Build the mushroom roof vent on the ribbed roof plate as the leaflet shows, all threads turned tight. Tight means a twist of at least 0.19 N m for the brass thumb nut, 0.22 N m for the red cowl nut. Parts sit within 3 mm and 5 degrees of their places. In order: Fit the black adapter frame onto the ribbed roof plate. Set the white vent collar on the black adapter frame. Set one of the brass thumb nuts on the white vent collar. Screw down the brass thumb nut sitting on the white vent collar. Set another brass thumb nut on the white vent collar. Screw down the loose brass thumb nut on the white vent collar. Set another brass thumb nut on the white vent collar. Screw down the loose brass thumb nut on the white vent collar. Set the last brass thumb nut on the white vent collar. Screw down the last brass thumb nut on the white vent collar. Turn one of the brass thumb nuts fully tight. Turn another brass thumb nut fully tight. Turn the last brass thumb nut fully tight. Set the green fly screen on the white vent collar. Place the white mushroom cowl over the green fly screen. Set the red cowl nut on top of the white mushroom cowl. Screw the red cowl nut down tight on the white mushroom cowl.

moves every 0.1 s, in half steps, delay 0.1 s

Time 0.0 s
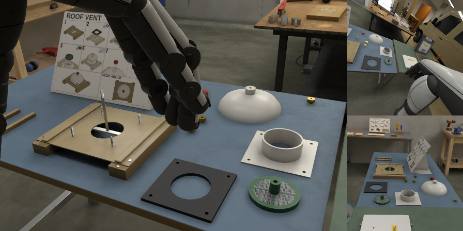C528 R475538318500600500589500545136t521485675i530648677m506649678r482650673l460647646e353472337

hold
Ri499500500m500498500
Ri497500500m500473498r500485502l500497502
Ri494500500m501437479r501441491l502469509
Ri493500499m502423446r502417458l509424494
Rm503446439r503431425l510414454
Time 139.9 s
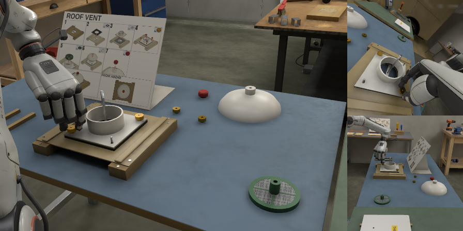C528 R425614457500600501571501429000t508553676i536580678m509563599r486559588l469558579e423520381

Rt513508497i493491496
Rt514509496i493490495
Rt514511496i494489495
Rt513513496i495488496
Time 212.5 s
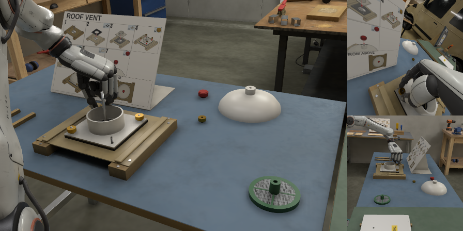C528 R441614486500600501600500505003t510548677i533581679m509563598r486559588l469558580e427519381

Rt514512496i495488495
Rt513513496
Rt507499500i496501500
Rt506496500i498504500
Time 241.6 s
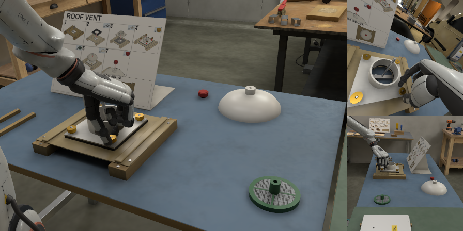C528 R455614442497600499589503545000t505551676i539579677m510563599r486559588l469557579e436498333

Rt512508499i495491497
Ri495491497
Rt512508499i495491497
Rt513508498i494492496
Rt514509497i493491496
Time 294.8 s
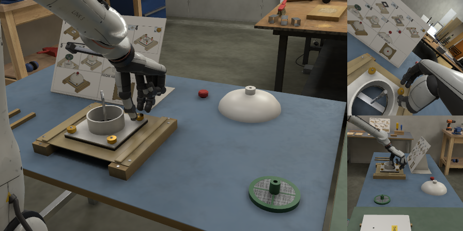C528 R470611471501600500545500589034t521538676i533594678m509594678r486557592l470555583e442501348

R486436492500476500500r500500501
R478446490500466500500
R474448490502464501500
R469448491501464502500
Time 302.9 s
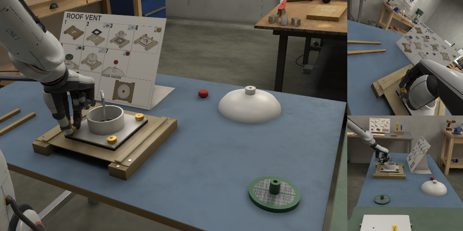C528 R425615456500600506503494600012t519550675i534580677m508584678r486561579l469559573e436498332

Rt516532487
Rt515530489m499483492
Rt508515495i498493497m500492496
Rt499500500i500501500m501500500
Rt500499500m500501500
hold
R504496499500502500500t501500500i500501500m499500500
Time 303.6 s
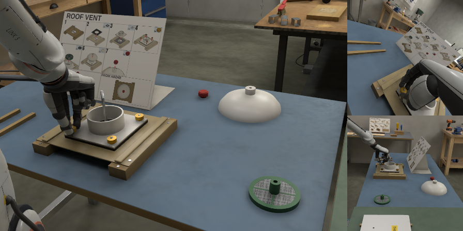C528 R425615456500600506504494600016t518547675i535582678m509586678r486561579l469559573e436498332

R506492500500504500500t501499500i500502500m500502500
R506490500t502492500i500511500m500508500r500498503l500498503
R503488497t503490501i500513500m501508500r500496505l501496504
R501488496t502493501i499510500r500497510l501498507
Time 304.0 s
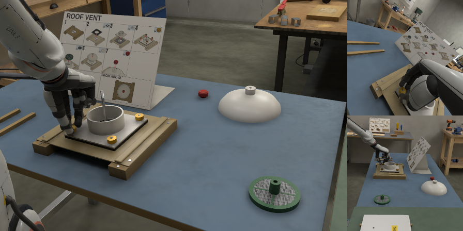C528 R425614457500600506505494600022t519545676i535586678m508589678r486561580l469559573e437498332

R501488498t501498501i499503501l501499505
R500490500i499499500r500500506
Rl500500502
Rr500500503l500500502
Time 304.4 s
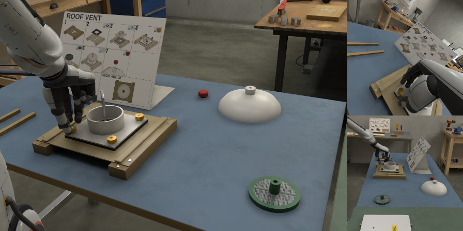C528 R425612457500600506505494600036t521538677i534595678m509595678r486558590l470556580e437498331

R503500497r500500503l500500502
Rl501500503
hold
R502482501
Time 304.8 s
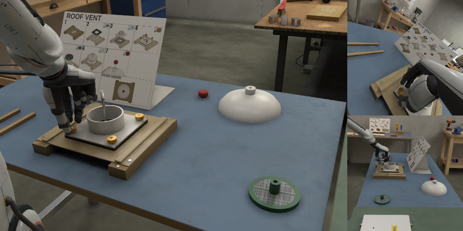C528 R426612456500600506505494600035t521538677i534594678m509595678r486557593l469556583e437498330

R503456503500502500500
R511436520500510500500
R523432542501520498500
R534444564501526498500
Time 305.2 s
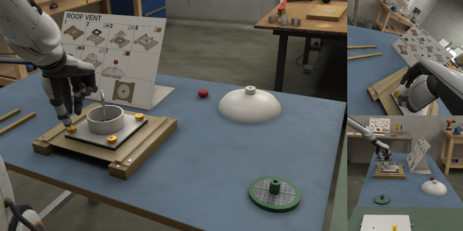C528 R426604458500600506508494599035t521538677i534594678m509595678r486557594l470556584e437498328

R541464574500528500500
R544494579500528500500
R544520579501530498500
R537542567501528498500
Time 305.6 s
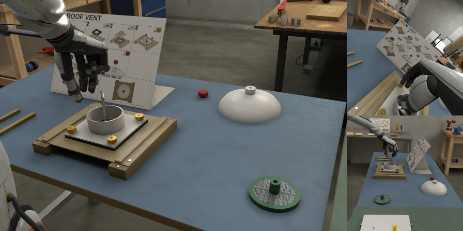C528 R434596473501600505528495596035t521538677i534594678m509595678r486557594l470556584e436499340

R531552552502524499500
R520550531503516497500
R509540513503508497500
R501526502502504499500
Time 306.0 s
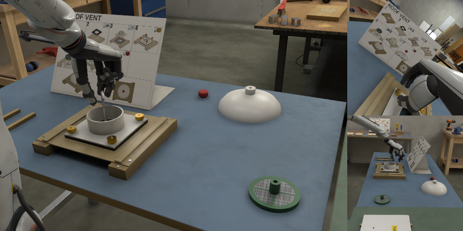C528 R441606485502600504544496590035t521538677i534594678m509595678r486558594l470556584e435504356

R501512498
hold
hold
hold
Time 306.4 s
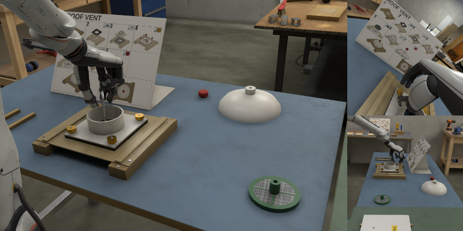C528 R441610486503600504546495589035t521538677i534594678m509595678r486558594l470556584e435504358

R499508496502500501500
R499518496501500502500
R499522498
R501514498
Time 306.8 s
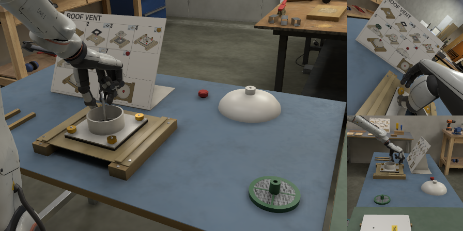C528 R440612485502600505546495589035t521538677i534594678m509595678r486558594l470556584e435505358

R501506498
hold
hold
Rt501504500i500498501m500496500
Rt500506500i500496501m500494500
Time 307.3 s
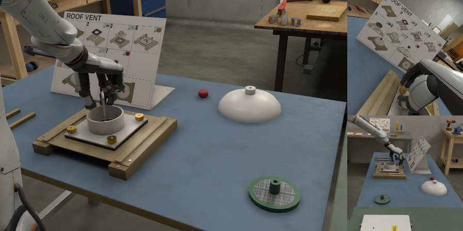C528 R440615486502600505546495589035t521538677i534594678m509595678r486558594l470556584e435505359

Ri500495500m500494500
Rt500505500i500493500m500494500
Rt500505500i500493500m500494500
Rt500505500i500494500m500494500
